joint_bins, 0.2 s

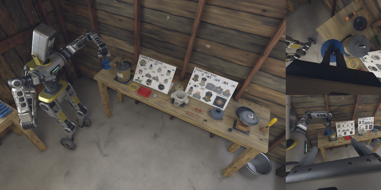R joints 58 48 20 139 -58 88 11, 237 -157 531, 34 89 -29, 94 -30 19, 110. L joints 126 67 -117 111 -82 115 160, 347 388 313, -22 33 -92, 85 53 -1, 17. Torso joints 464. Base. Camera 1149 -792 1352, -21 63 -75, 94 35 2

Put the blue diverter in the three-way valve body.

127 128 127 127 127 128 127 255 127 127 128 127 128 127 127 1 128 133 128 128
